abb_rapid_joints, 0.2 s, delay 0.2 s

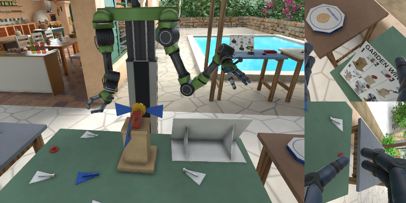R joints -24 -9 135 -21 -107 70, 468 -219 268, 63 -65 -43, 10 -47 88, 19, tips 0 -18 146, 12 17 147, -12 17 146. L joints 70 19 129 61 -106 92, 381 633 410, 54 50 -68, 72 -69 6, 126, tips 0 75 145, 12 -74 147, -12 -74 147. Torso joints 615. Base. Camera 1417 260 797, -89 -11 -44, -11 99 -2
T_ROB_R: MoveAbsJ [-24.1,-8.6,135.3,-21.4,-107.0,69.6], vmax, fine, tool0;
T_ROB_R: g_MoveTo 18.5;
T_ROB_R: Set_thumb [0.0,-18.5,145.8];
T_ROB_R: Set_index [11.5,17.2,146.9];
T_ROB_R: Set_middle [-11.5,17.1,146.4];
T_ROB_L: MoveAbsJ [69.8,19.1,129.4,61.3,-106.1,92.0], vmax, fine, tool0;
T_ROB_L: g_MoveTo 126.1;
T_ROB_L: Set_thumb [0.0,75.2,145.4];
T_ROB_L: Set_index [11.5,-74.1,146.5];
T_ROB_L: Set_middle [-11.5,-74.1,146.5];
Set_torso [615.2];
Set_base [0.0,0.0,0.0];

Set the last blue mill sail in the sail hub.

T_ROB_R: MoveAbsJ [-17.2,-2.9,127.8,-11.0,-103.5,85.6], vmax, fine, tool0;
T_ROB_R: Set_thumb [0.0,-18.4,145.8];
T_ROB_R: Set_index [11.5,17.3,146.9];
T_ROB_R: Set_middle [-11.5,16.7,146.4];
